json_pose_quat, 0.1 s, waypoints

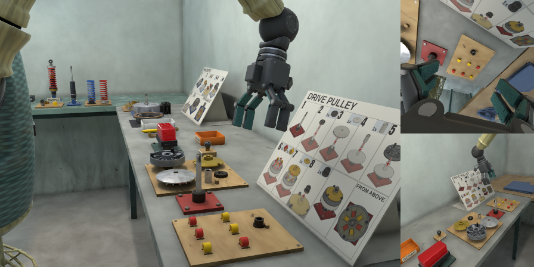R 614 -346 1013, -34 -15 -93, -6 -98 17, 112. Camera 122 -948 1186, 49 84 -23, 87 -50 0
{"arm": {"position": [0.614, -0.346, 1.013], "rotation": [0.082, 0.981, -0.042, -0.168], "gripper": 0.112}}

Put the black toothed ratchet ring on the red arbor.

{"arm": {"position": [0.623, -0.317, 1.012], "rotation": [0.086, 0.983, -0.048, -0.153]}}
